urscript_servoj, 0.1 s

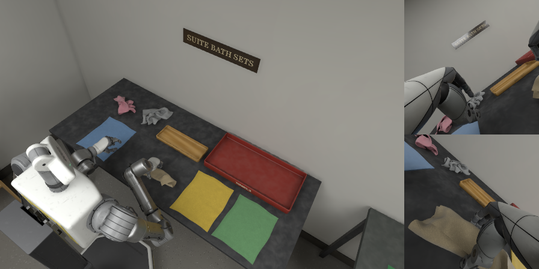R joints 19 13 -53 119 -6 -95 51, 499 -15 69, 0 0 -100, 99 14 0, 56, tips 11 2 134, 26 74 136, 7 76 136, -11 77 131. L joints -21 14 -15 134 -4 -32 12, 490 245 132, 66 -11 -74, -73 12 -67, 18, tips 15 -27 134, 16 -75 135, 7 -47 80, -11 -44 71. Torso joints 782. Base. Camera -98 -641 1433, 56 30 -77, 53 -85 6
servoj([0.3354, 0.2273, -0.9183, 2.0758, -0.1074, -1.6650, 0.8951]) # right
rq_move(116) # right
set_thumb([0.011, 0.002, 0.134]) # right
set_index([0.026, 0.074, 0.136]) # right
set_middle([0.007, 0.076, 0.136]) # right
set_ring([-0.011, 0.077, 0.131]) # right
servoj([-0.3653, 0.2410, -0.2631, 2.3405, -0.0667, -0.5566, 0.2115]) # left
rq_move(210) # left
set_thumb([0.015, -0.027, 0.134]) # left
set_index([0.016, -0.075, 0.135]) # left
set_middle([0.007, -0.047, 0.080]) # left
set_ring([-0.011, -0.044, 0.071]) # left
set_torso([0.782])
set_base([0.000, 0.000, 0.0000])

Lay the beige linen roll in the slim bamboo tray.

servoj([0.3564, 0.2324, -0.9201, 2.0749, -0.0908, -1.6755, 0.9054]) # right
rq_move(152) # right
set_thumb([0.012, 0.022, 0.134]) # right
set_index([0.024, 0.065, 0.134]) # right
set_middle([0.007, 0.069, 0.134]) # right
set_ring([-0.011, 0.074, 0.131]) # right
servoj([-0.3660, 0.2413, -0.2631, 2.3414, -0.0665, -0.5567, 0.2116]) # left
set_thumb([0.015, -0.026, 0.134]) # left
set_base([0.000, 0.000, 0.0001])
